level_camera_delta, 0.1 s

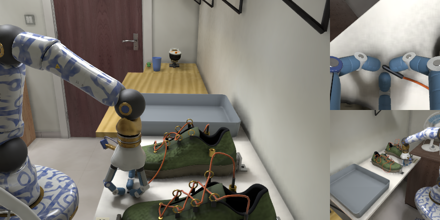R -94 489 624, -5 100 -2, 91 6 41, 15, tips 0 -16 133, 13 8 132, -14 8 132. Base. Camera 1567, 0 37 93, 100 -1 0

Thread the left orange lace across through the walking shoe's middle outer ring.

R501492501500494498501t500500500i500500500m500500500 B500500500
